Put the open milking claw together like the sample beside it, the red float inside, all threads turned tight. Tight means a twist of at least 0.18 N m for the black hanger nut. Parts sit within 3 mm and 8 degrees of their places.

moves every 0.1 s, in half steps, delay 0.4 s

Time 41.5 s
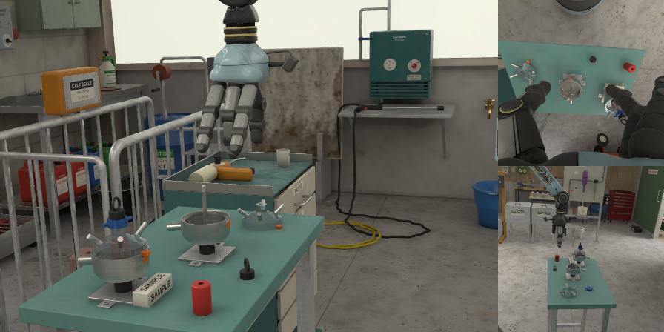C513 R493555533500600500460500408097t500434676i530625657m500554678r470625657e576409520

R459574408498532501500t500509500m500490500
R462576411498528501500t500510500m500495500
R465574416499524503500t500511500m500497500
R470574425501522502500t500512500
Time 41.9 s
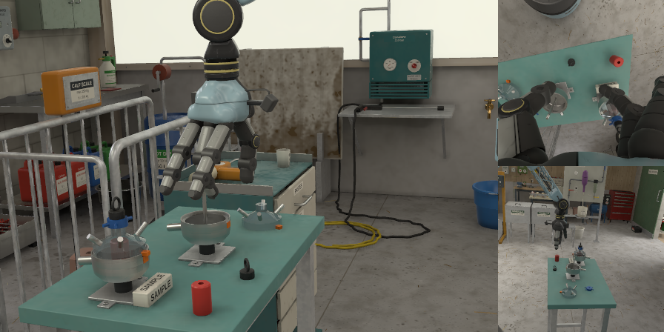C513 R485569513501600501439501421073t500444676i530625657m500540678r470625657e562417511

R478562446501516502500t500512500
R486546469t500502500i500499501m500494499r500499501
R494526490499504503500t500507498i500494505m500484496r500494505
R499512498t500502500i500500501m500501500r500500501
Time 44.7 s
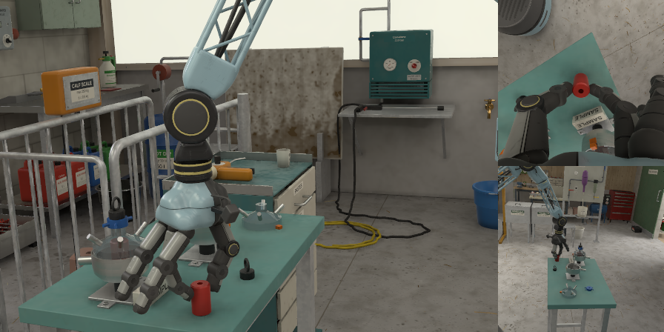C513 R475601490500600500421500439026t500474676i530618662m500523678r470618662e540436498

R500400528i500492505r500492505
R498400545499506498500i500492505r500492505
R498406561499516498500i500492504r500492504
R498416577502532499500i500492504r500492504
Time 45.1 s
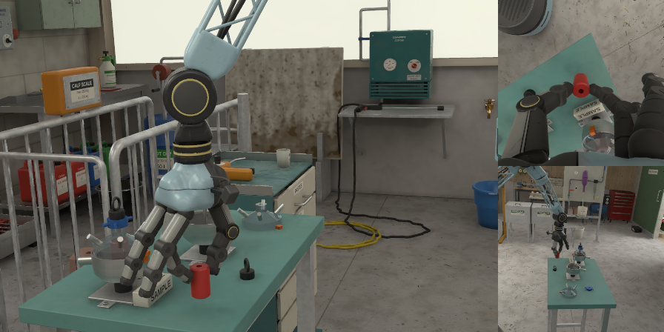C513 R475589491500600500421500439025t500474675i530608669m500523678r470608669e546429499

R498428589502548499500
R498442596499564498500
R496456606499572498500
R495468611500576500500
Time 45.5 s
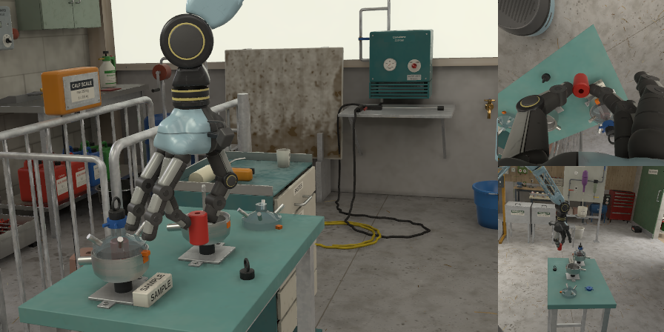C513 R475570503500600500414500448025t500474675i530598674m500523678r470598674e557419504

R497478610500578500500
R497488610500576500500
R496496613502572499500
R496502606502562499500
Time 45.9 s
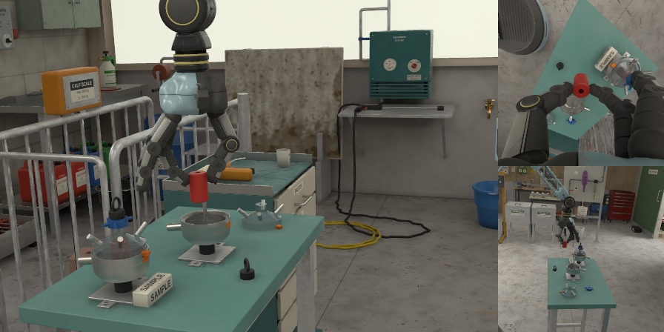C513 R474561523500600500400500494025t500474675i530596676m500523678r470596676e561417507

R499508591502550499500
R498512568501534502500
R498514545501518502500
R499512522500506500500
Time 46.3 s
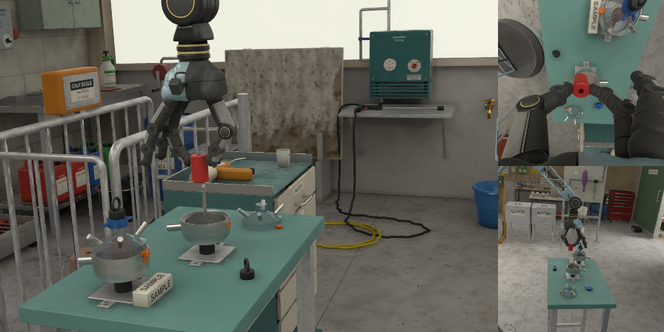C513 R473559546500600500410501543025t500474675i530596676m500523678r470596676e558419511

R501508509
R501504502
R502502499501500502500
hold
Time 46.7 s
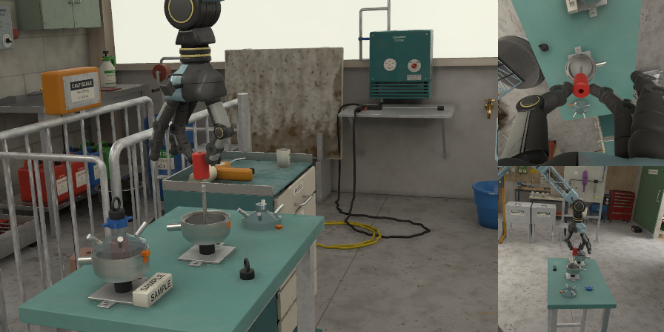C513 R473562556500600499418501557025t500474675i530596676m500523678r470596676e555422515

hold
hold
hold
R503506501503500501500
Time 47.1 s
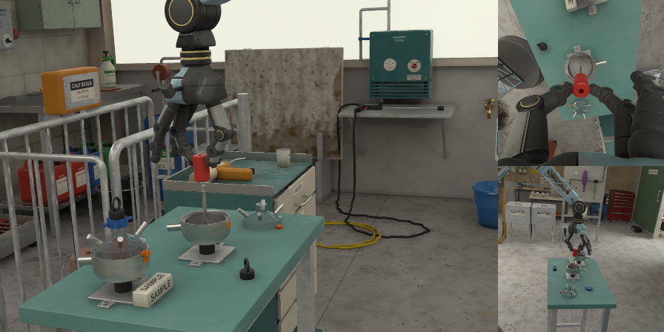C513 R473562556500600500418500557025t500474675i530596676m500523678r470596676e555423515

R504510500
R504514500501500502500
R500516500501500502500
R500528500
R499540498
R500554500
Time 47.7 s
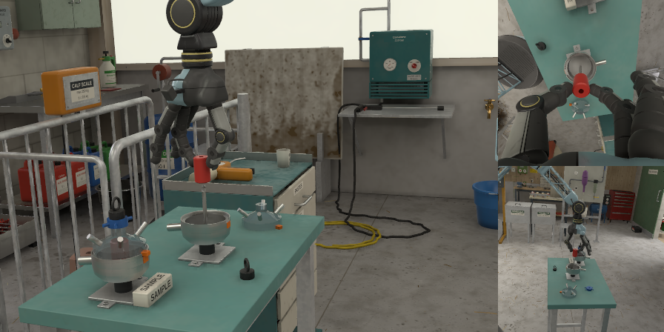C513 R474564556499600501418499557025t500474675i530596676m500523678r470596676e555423515

R501564502
R502568499
R502568499
R500558500
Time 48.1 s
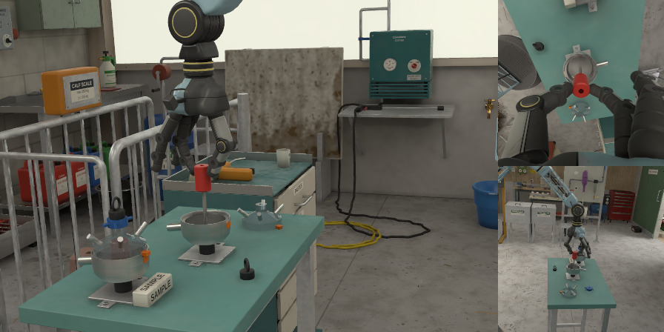C513 R474570556499600501418498557025t500474675i530596676m500523678r470596676e552426516

R500548500t500506499i500499500m500490497r500499500
R500532500t500502499m500496499
R500518500t500499500i500501500m500501500r500501500
Ri500501500r500501500
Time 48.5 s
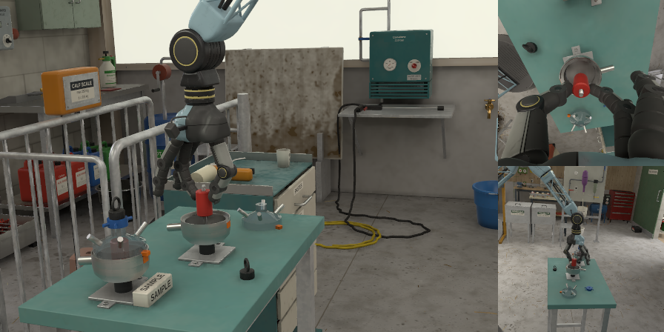C513 R474585556499600501418499558025t500474675i530596676m500523678r470596676e546432518

Rt500499500m500501500
hold
Rt500497500m500503500
Rt500493500i500509495m500507500r500509495
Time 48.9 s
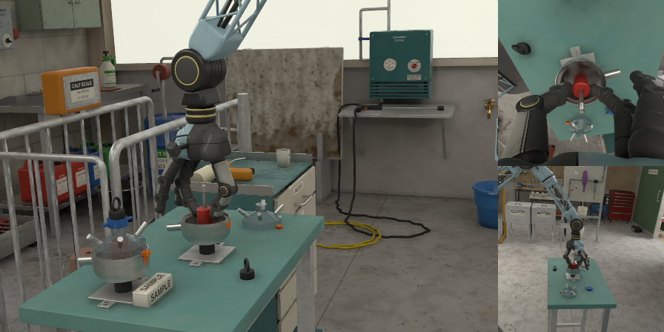C513 R474590556499600501418498558028t500473676i530596676m500524678r470596676e543435519

Ri500517491r500517491
Rt500496500i500520488r500520488
Ri500516489r500516489
R500494500i500512491r500511491
R500482500i500508493r500508493
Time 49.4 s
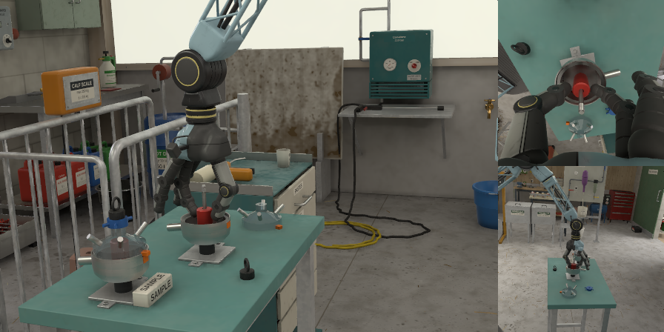C513 R474590556499600501418498558040t500467676i530604672m500530678r470604672e544435519

R510474513t500501500i500505495m500498500r500506495
R525472539500502500500t500504499i500501499m500494498r500501499
R542482568499504498500t500501500i500502499m500498500r500501499
R554496589497506499500t500502500m500497500
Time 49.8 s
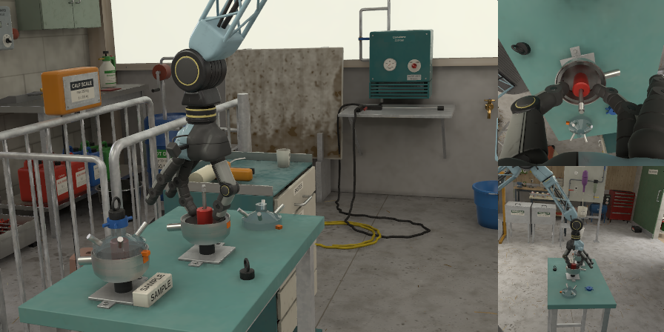C513 R474588556499600501418498557042t500466676i530622659m500532678r470621660e544434519

R559508595497508499500t500504499i500497503m500494499r500497502
R561514599500508500500t500501500i500500499m500501500r500501499
R563516598500508500500i500501499m500502500
R561520599499508498500i500502498
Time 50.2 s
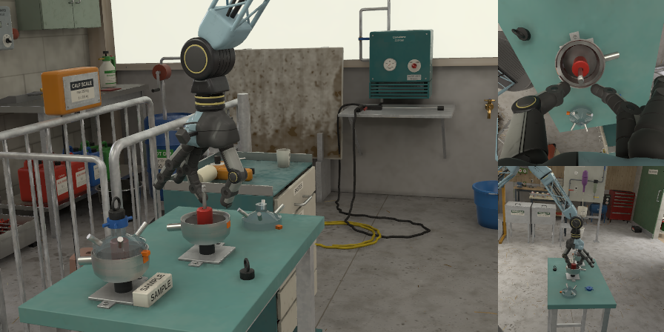C513 R481585568499600501419499559037t500468676i530625657m500529678r470624657e549431525

R558522593499506498500
R551524584500506500500
R541522564502504499500
R527518542
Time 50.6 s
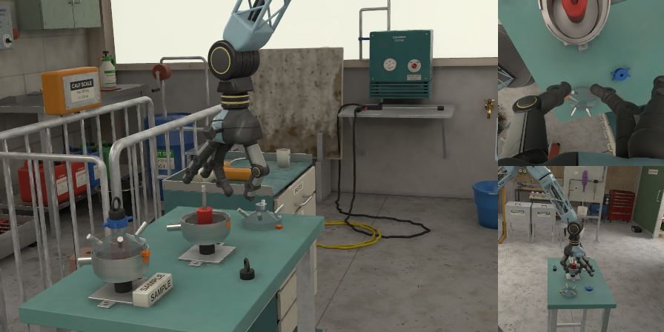C513 R493588588499600500423500564035t500469675i530625657m500528678r470624657e552432537

R514516520
R504510507
hold
hold
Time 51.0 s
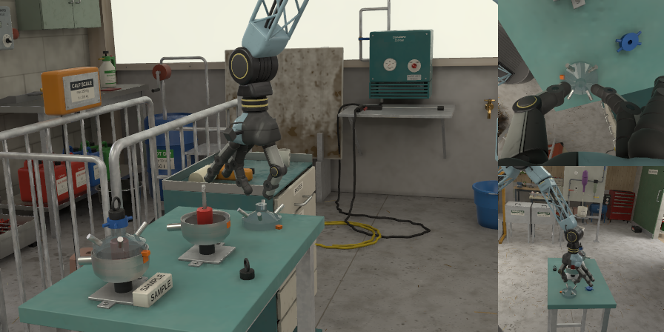C513 R502593602500600500425500566036t500469676i530625657m500528678r470624657e554436547

hold
R500500500
hold
hold
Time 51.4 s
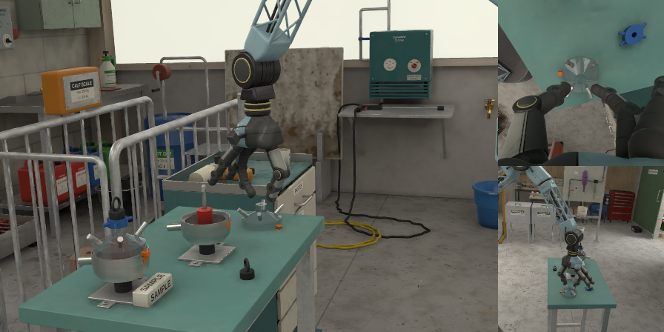C513 R502594602500600500425500566036t500469676i530625657m500528678r470624657e554437547

R499510498
R499522498
R499532498
R500532500t500501500m500499500
R502522499t500504500m500496500
R500510500
Rt500504500m500496500
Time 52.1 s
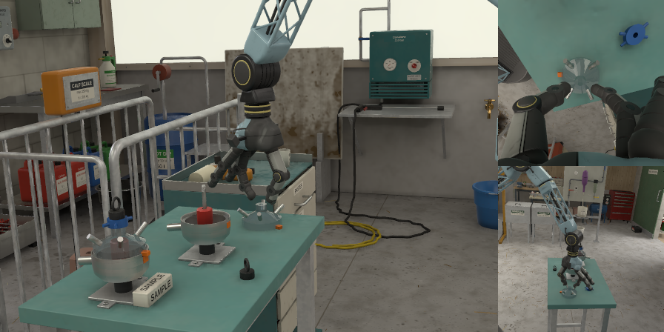C513 R502597602500600500425500566036t500469676i530625657m500528678r470625657e552439548

R500500500t500504500m500496500
Rt500504500m500496500
Rt500504500m500496500
Rt500499500m500501500
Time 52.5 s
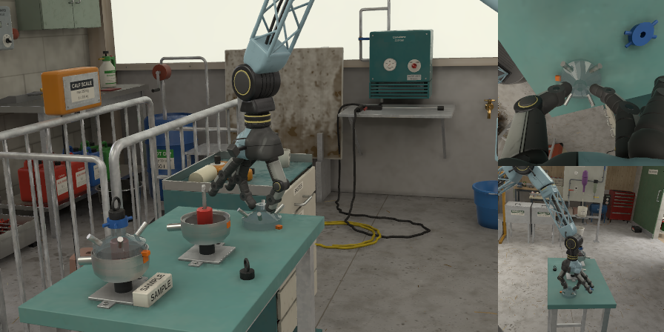C513 R502601602500600500425500566029t500473675i530625657m500525678r470625657e551441549

Rt500502499i500498502m500495498r500498502
Rt500506498i500493506m500489496r500495505
R500492500t500509497i500493506m500486495r500493506
R500478500i500492506r500492506
R497454495500498500500t500509497i500492506r500492506
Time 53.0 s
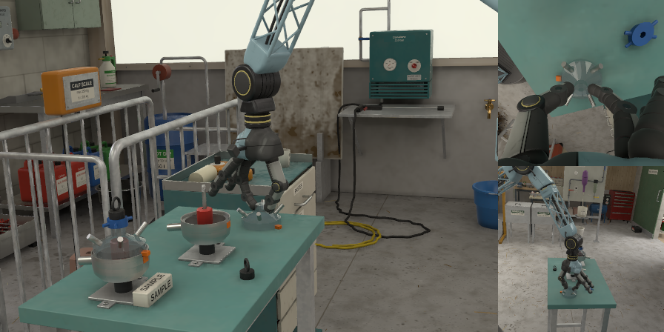C513 R502601602500600500425500566024t500475676i530624657m500522678r470624657e551441549

R492426486500494500500i500492506r500492506
R483404471500490500500i500492505r500492505
R471396454500486500500i500492505r500492505
R462402439500482500500i500492505r500492505
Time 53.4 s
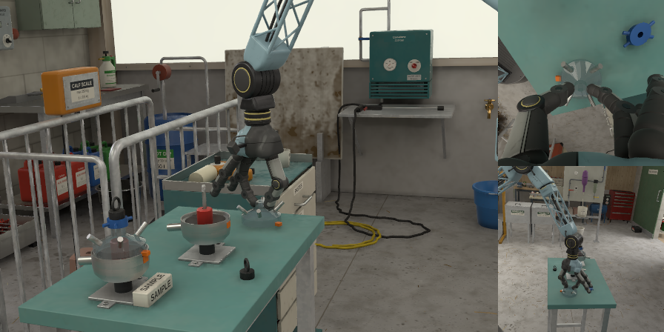C513 R502597602500600500424500565021t500476675i530615665m500520677r470615664e553438548

R454412427499480498500i500492505r500492505
R450422421499478498500i500493504r500492504
R445430412499478498500
R442440407499480498500
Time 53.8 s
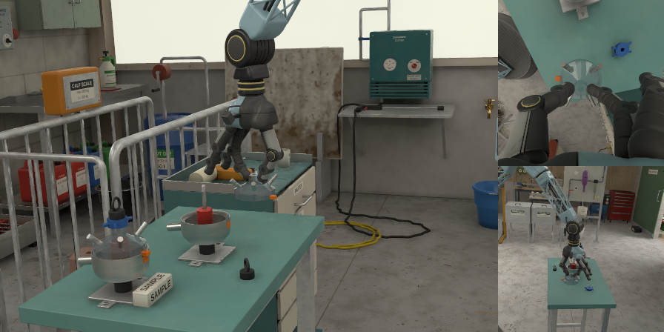C513 R497577594499600501419499558021t500476675i530605671m500520677r470606671e559427538

R438448404500480500500i500498501r500496501
R439466406498482501500
R444484410498486501500
R456504428500490500500
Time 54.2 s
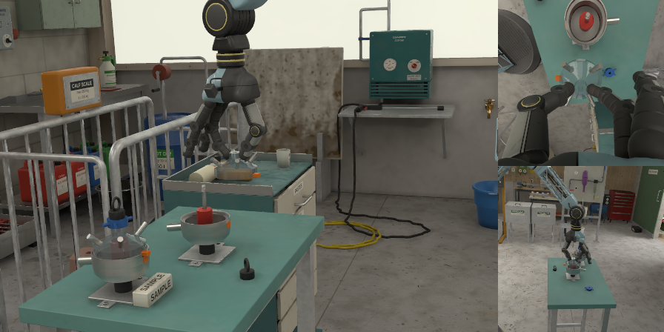C513 R485561574500600500410500544021t500476675i530599675m500520677r470597675e562420527

R472518456500494500500
R489520481
R496514498
hold
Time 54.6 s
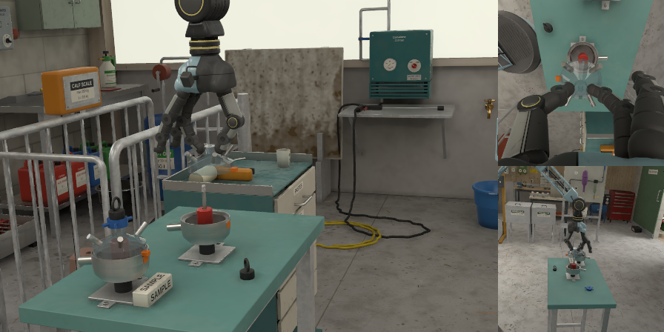C513 R475558559500600500407500536021t500476675i530598676m500520677r470594676e559420519

R500502500
hold
hold
R500500500
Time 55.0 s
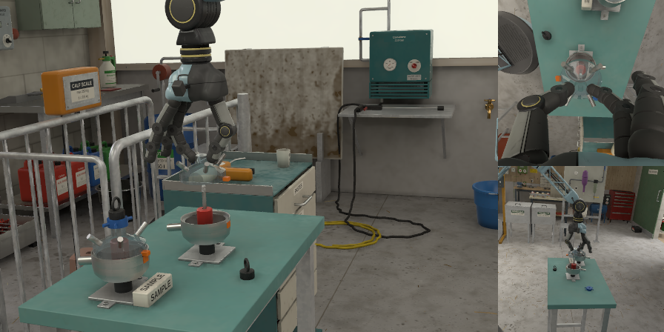C513 R473561556500600500406500535021t500476675i530598676m500520677r470594676e557422519

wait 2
R500508500
R502518499500498500500
R502534499
R502540499
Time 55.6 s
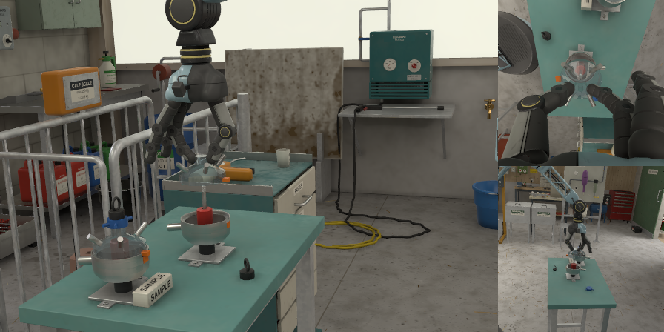C513 R473562556500600500406500535021t500476675i530598676m500520677r470594676e557422519

R500536500
R500524500
R500516500
R500518500
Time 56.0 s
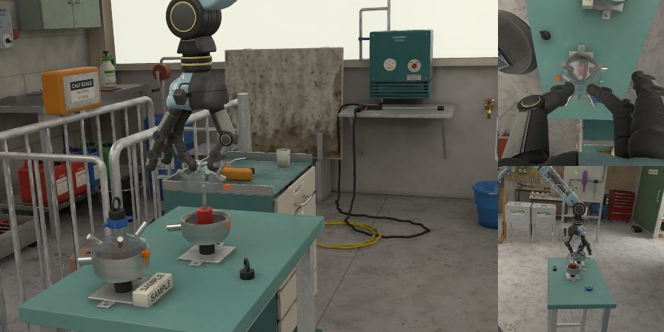C513 R473567556500600500406500534021t500476675i530597676m500520677r470594676e555424520

R500530500
R500542500
R502544499
R500536500t500507498m500491497e481518499
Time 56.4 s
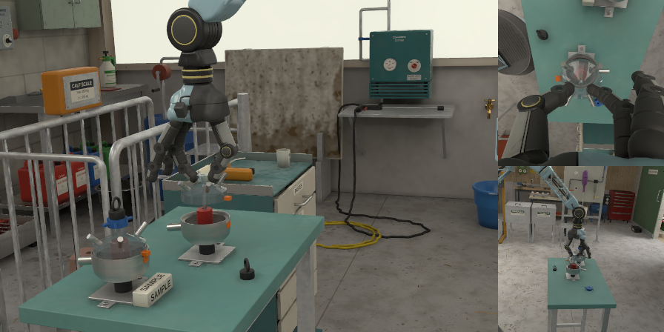C513 R473573556500600500406500534021t500476675i530597676m500520677r470594676e553426521

R502526499t500502499m500497499
R500516500t500499500m500501500
R500506500
Rt500499500
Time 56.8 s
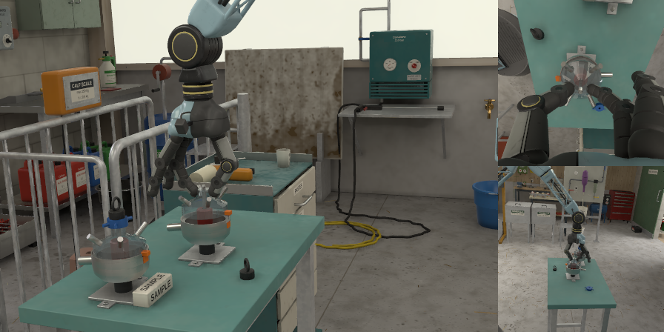C513 R474580556500600500406500534021t500476675i530597676m500521677r470594676e549430522

Rt500499500m500501500
Rt500496500i500503498m500503500r500504498
Rt500494500i500511494m500506500r500512494
Ri500516490r500516491
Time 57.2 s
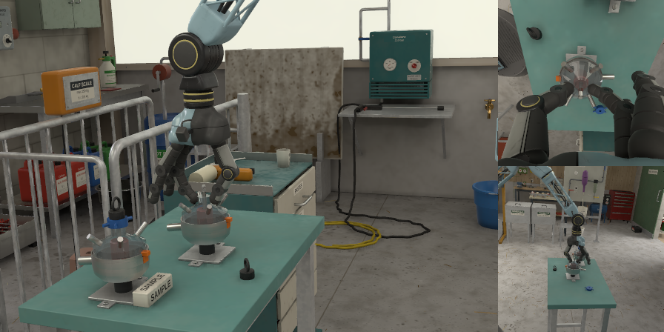C513 R473582556500600500406500534024t500475675i530597676m500522677r470594676e548431522

Ri500516490r500520488
R500494500i500514490m500502501r500514491
R500480500i500511491r500510493
R499462510500508500500t500496500m500505500r500508494
R496448530500522500500i500505496m500504500
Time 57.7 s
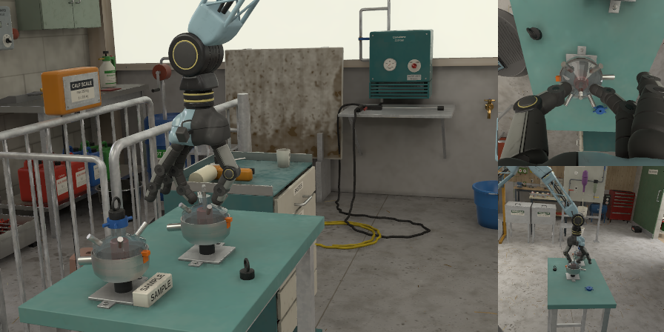C513 R473582556500600500406500534035t500469675i530610668m500528677r470607669e548431522

R493456560500542500500r500504497
R488478588500560500500i500505496
R486508605500574500500i500502498
R486528605500582500500
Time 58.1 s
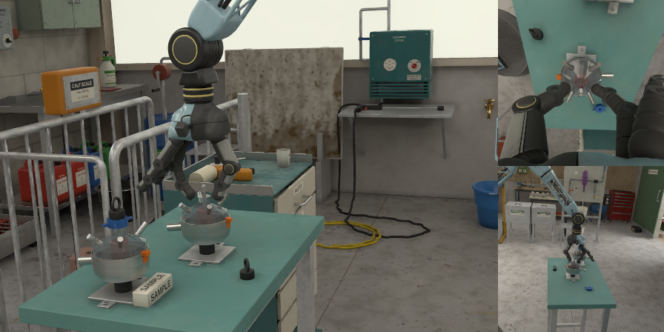C513 R473577557500600500407500538041t500467675i530620661m500531678r470622659e550428521

R487540598500584500500i500501499
R489548589500584500500
R488560583501582502500i500503497
R489574578501582502500
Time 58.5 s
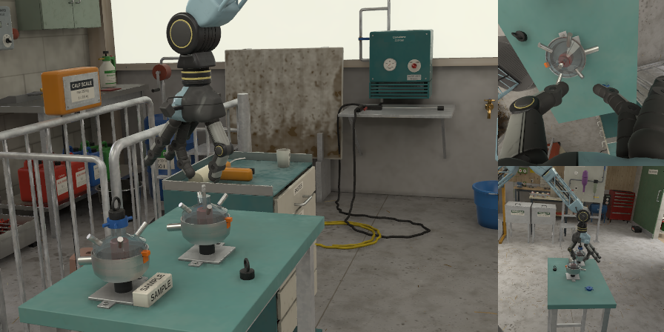C513 R471574575500600500432500573044t500465675i530623658m500533678r470625657e545435525

R492580562501574502500
R495582547501560502500
R497568527501542502500
R498550513503524501500
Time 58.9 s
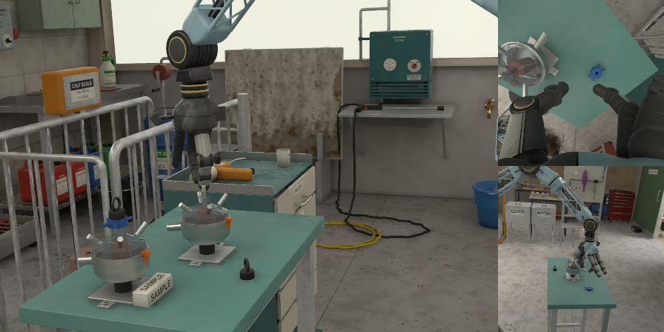C513 R468587595500600499492501600044t500465675i530623659m500533678r470625657e536449531

R499530503503510501500
R501516497
hold
R500500500
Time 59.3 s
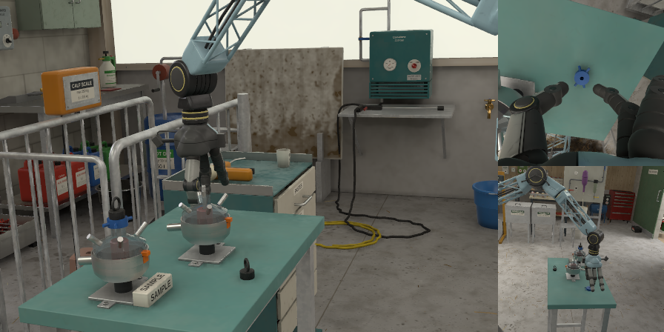C513 R467600601500600499524501597044t500465675i530622659m500533678r470625657e530461534

hold
hold
hold
hold
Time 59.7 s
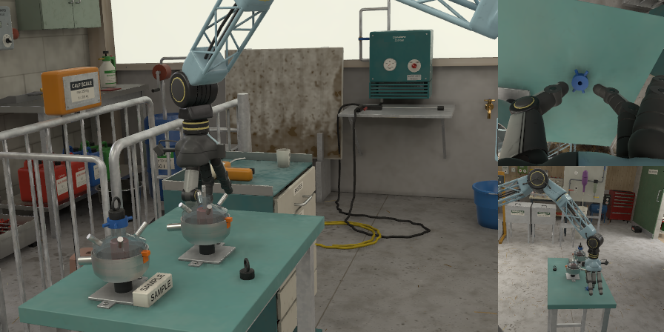C513 R468603602500600500526500597044t500465675i530622659m500533678r470625657e529462534

R500510500
R500520500
R500528500
R500528500t500501500i500502498m500498500
R502520499t500504500m500495500
R500510500
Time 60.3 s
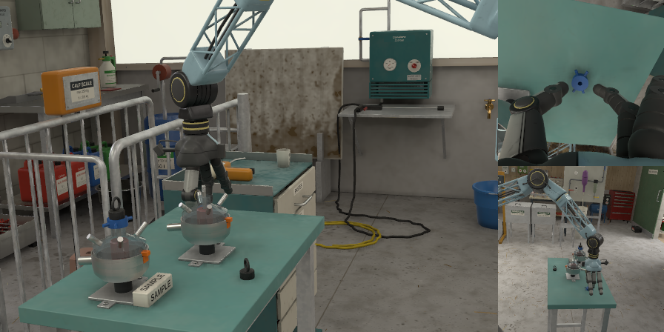C513 R467604602500600500526500597044t500465675i530622659m500533678r470625657e529464535

Rt500504500i500503497m500495500
Rt500504500m500495500
Rm500495500
Rt500504500m500495500
